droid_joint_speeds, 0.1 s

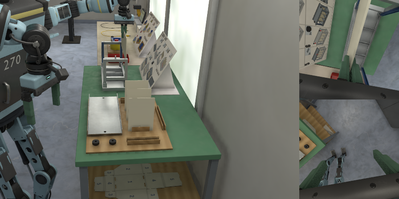R joints -22 135 30 107 124 -71 36, 425 -323 328, 0 0 -100, 0 -100 0, 110. L joints 113 102 -89 87 86 -103 -79, 257 696 278, 0 1 -100, -89 -46 -1, 2. Torso joints 504. Base. Camera 930 -980 772, -25 86 -45, 95 31 5

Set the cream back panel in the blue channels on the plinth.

[0.00, -0.01, 0.00, 0.00, 0.00, 0.00, 0.00, 0.00, -0.19, 0.06, -0.26, 0.06, 0.06, 0.44, 0.02, 1.00, 0.000, 0.000, 0.000, 0.00]
